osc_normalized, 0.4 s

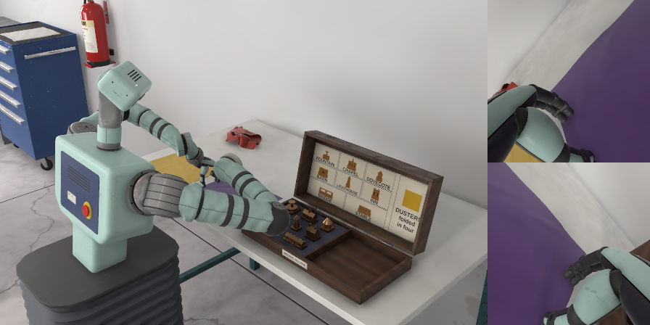R 500 -84 25, 0 0 -100, 100 -1 0, 48, tips 13 9 105, 18 70 106, 4 70 105. L 504 136 24, 0 0 -100, -100 1 0, 49, tips 12 -9 104, 18 -71 105, 4 -71 105. Base. Camera -559 -1291 953, 59 68 -43, 75 -66 -3

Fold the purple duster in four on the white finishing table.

[0.005, 0.000, -0.030, 0.000, 0.000, 0.000, -0.24, 0.000, 0.000, 0.000, 0.000, 0.000, 0.000, 0.000, 0.000, 0.000, 0.004, 0.004, -0.033, 0.000, 0.000, 0.000, -0.23, 0.000, 0.000, 0.000, 0.000, 0.000, 0.000, 0.000, 0.000, 0.000, 0.000, 0.000, 0.000]
